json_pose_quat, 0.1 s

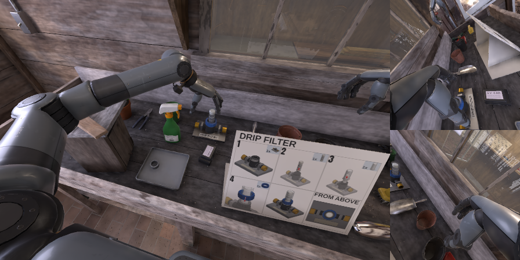R 653 -348 324, 1 0 -100, 93 37 1, 55, tips 17 11 124, 27 83 125, 6 83 125, -16 83 121. L 612 119 218, 2 0 -100, -39 92 -1, 92, tips 17 7 123, 29 -101 125, 6 -101 124, -17 -101 121. Base. Head 16 47. Camera 126 23 630, 66 19 -73, 28 -96 0
{"right": {"position": [0.653, -0.348, 0.324], "rotation": [0.005, 0.563, 0.826, 0.003], "gripper": 0.055, "thumb": [0.017, 0.011, 0.124], "index": [0.027, 0.083, 0.125], "middle": [0.006, 0.083, 0.125], "ring": [-0.016, 0.083, 0.121]}, "left": {"position": [0.612, 0.119, 0.218], "rotation": [0.007, -0.200, 0.980, -0.003], "gripper": 0.092, "thumb": [0.017, 0.007, 0.123], "index": [0.029, -0.101, 0.125], "middle": [0.006, -0.101, 0.124], "ring": [-0.017, -0.101, 0.121]}, "base": [0.000, 0.000, 0.000], "head": [0.279, 0.820]}

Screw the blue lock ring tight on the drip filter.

{"right": {"position": [0.654, -0.349, 0.324], "gripper": 0.056, "index": [0.026, 0.083, 0.125]}, "left": {"position": [0.580, 0.123, 0.223], "rotation": [0.001, -0.198, 0.980, -0.003], "thumb": [0.017, 0.008, 0.123], "ring": [-0.017, -0.100, 0.121]}}
